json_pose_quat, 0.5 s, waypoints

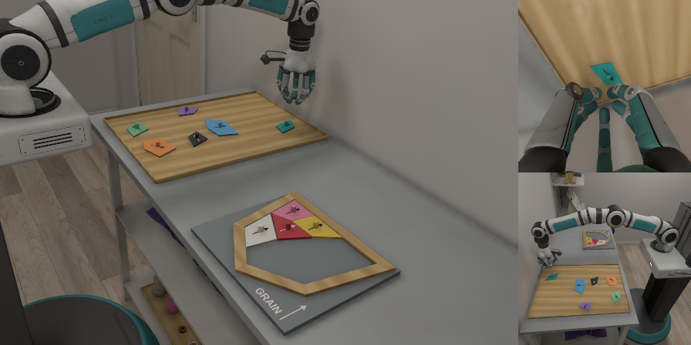R 800 19 109, 0 0 -100, 97 24 0, 25, tips 0 -20 146, 19 -6 147, 12 17 147, -12 17 147, -19 -6 147. Base. Camera -70 -1023 641, 51 70 -51, 83 -56 6
{"arm": {"position": [0.800, 0.019, 0.109], "rotation": [0.001, -0.615, -0.789, 0.002], "gripper": 0.025, "thumb": [0.000, -0.020, 0.146], "index": [0.019, -0.006, 0.147], "middle": [0.012, 0.017, 0.147], "ring": [-0.012, 0.017, 0.147], "little": [-0.019, -0.006, 0.147]}, "base": [0.000, 0.000, 0.000]}

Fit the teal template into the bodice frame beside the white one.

{"arm": {"position": [0.805, 0.023, 0.109], "rotation": [0.000, -0.615, -0.789, -0.001], "middle": [0.013, 0.018, 0.146]}}
